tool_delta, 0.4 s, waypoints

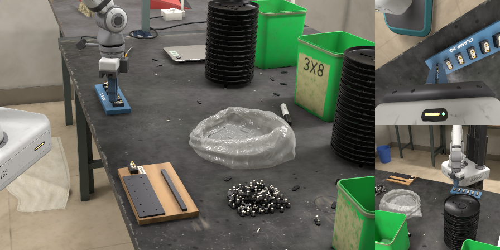R -191 581 1446, 0 100 0, 11 0 99, 4. Camera 1385, 1 42 91, 100 -3 0

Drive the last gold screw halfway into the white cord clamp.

R499504502500500571497
